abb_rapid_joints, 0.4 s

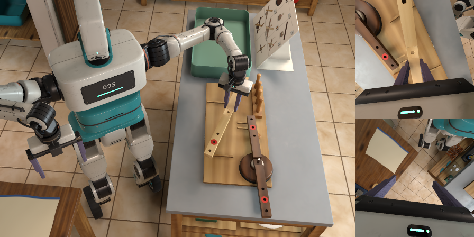R joints -25 132 52 110 131 -93 48, 363 -248 1165, 0 0 -100, 0 100 0, 128. L joints 114 106 -103 122 -90 102 -35, 277 480 977, 0 0 -100, -79 -62 0, 33. Torso joints 378. Base. Camera 1088 -214 2225, -54 29 -79, 46 89 1
T_ROB_R: MoveAbsJ [-25.1,131.8,52.1,109.8,131.3,-92.9,48.5], vmax, fine, tool0;
T_ROB_R: g_MoveTo 128.0;
T_ROB_L: MoveAbsJ [114.4,106.1,-102.8,121.8,-89.8,102.4,-35.4], vmax, fine, tool0;
T_ROB_L: g_MoveTo 33.4;
Set_torso [377.7];
Set_base [0.0,0.0,0.0];

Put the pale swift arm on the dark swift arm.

T_ROB_R: MoveAbsJ [-25.1,131.7,52.0,109.8,131.3,-92.9,48.4], vmax, fine, tool0;
T_ROB_L: MoveAbsJ [112.6,92.9,-101.3,110.0,-87.1,100.7,-50.5], vmax, fine, tool0;
T_ROB_L: g_MoveTo 0.0;
Set_base [0.1,0.1,0.0];
